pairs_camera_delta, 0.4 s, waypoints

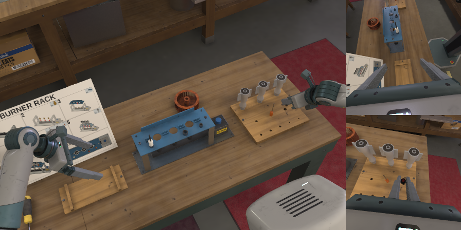R 463 -58 1387, -20 6 98, 91 -36 21, 18. L -265 151 1133, 56 32 76, 40 70 -59, 120. Base. Camera 1162, -6 -62 -78

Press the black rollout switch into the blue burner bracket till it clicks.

R: position x=-127 y=+12 z=-116 grip=-18 | L: position x=+0 y=+0 z=+0 rotation rx=+0.0 ry=+0.1 rz=-0.1 | base forward=+0 left=+0 turn_left=+0.0
